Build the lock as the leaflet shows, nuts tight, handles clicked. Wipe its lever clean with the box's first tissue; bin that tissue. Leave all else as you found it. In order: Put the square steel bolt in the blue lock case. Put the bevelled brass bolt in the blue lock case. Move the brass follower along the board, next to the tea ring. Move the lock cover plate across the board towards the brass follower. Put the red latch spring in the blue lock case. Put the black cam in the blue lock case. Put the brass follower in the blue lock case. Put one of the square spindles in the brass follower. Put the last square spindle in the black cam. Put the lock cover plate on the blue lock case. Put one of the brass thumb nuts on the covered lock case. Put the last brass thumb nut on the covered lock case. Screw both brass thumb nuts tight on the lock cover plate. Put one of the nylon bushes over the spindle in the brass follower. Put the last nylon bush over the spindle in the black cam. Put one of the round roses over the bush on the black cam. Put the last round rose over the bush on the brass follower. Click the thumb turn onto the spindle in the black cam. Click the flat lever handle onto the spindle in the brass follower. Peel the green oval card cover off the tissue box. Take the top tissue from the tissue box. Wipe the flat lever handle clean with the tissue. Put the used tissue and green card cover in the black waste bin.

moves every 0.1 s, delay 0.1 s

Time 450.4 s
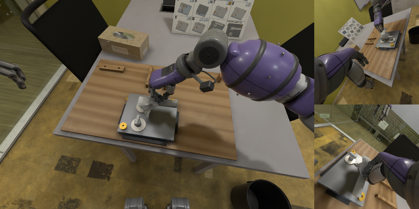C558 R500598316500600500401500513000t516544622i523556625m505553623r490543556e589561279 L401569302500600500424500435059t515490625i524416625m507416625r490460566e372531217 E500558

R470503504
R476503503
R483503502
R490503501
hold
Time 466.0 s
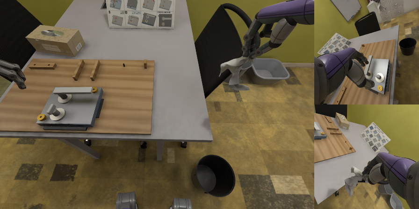C558 R557556321500600500457500590000t516545622i523556625m505552623r490543556e619534251 L401570302500600500424500435059t515490625i524416625m507416625r490460566e372531217 E500558

B494480493
B495484495
B496488496
B498492497
hold
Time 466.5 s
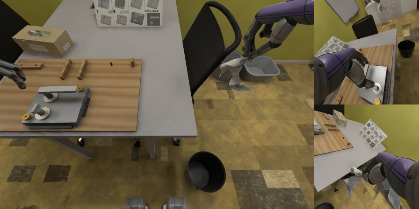C558 R557556321500600500457500590000t516545622i523556625m505552623r490543556e619534251 L401569302500600500424500435059t515490625i524416625m507416625r490460566e372531217 E500558

hold
hold
hold
hold
hold
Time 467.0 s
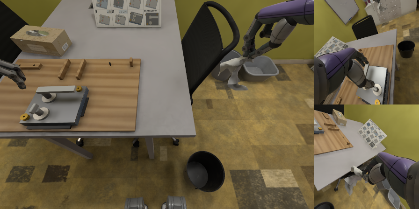C558 R557556321500600500457500590000t516545622i523556625m505552623r490543556e619534251 L401570302500600500424500435059t515490625i524416625m507416625r490460566e372531217 E500558

hold
hold
hold
hold
hold
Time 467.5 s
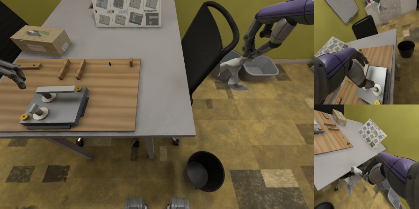C558 R557556321500600500457500590000t516545622i523556625m505552623r490543556e619534251 L401570302500600500424500435059t515490625i524416625m507416625r490460566e372531217 E500558

hold
hold
hold
hold
hold
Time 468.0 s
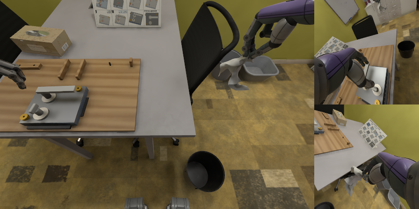C558 R557556321500600500457500590000t516545622i523556625m505552623r490543556e619534251 L401570302500600500424500435059t515490625i524416625m507416625r490460566e372531217 E500558

hold
hold
hold
R500501500 L500499500
R500504500e499507502 Le500503500
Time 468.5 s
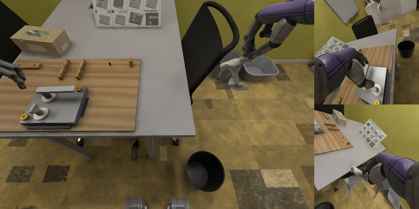C558 R557556321500600500457500590000t516545622i523556625m505552623r490543556e619534251 L401570302500600500424500435059t515490625i524416625m507416625r490460566e372531217 E500558

R500508500e498513503
R500510500e499516503 Le500510502
R500512500e499517503 Le500512502
R500515500e499520503 L500499500e500514503
R500516500e498520503 Le500514503
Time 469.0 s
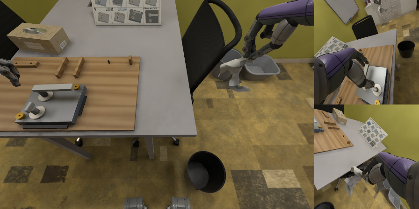C558 R557556319500600500457500590000t516545622i523556625m505552623r490543556e619536251 L401565301500600500424500435059t515490625i524416625m507416625r490460566e372530216 E500558

R500518500e499522502 Le500516504
R500520500e499523503 Le500517505
R500520500e499523503 Le500517505
R500520500e499524503 Le500517506
R500520500e500523502 Le500517506
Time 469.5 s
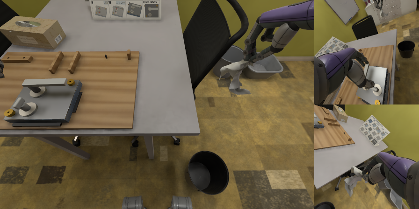C558 R557557317500600500457500590000t516545622i523556625m505552623r490543556e618538250 L401555299500600500424500435059t515490625i524416625m507416625r490460566e372529217 E500558

R500520500e500522502 L500500500e500516507
R500518500e500520502 Le500515506
R500517500e500519502 Le500514506
R500514500e499517502 Le500512506
R500512500e499514501 L500501500e500510505
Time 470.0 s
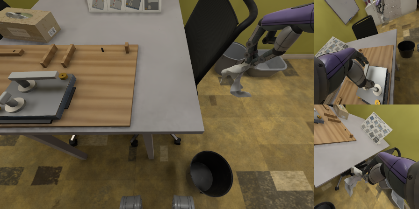C558 R557556315500600500457500590000t516545622i523556625m505552623r490543556e619540248 L401544296500600500424500435059t515490625i524416625m507416625r490460566e372527218 E500558

R500509500e500511501 Le500507504
R500507500e500509501
R500503500e499506502
hold
hold
